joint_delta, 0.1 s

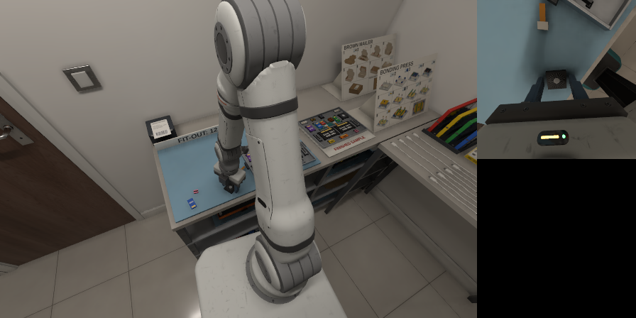R joints -8 23 142 0 15 59, 383 42 26, 0 0 -100, -78 -63 0, 50. Torso joints 492. Base. Head -17 52. Camera -4 128 697, 59 -18 -78, -29 -96 0

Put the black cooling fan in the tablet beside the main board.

R500500500500500500483 B500500500
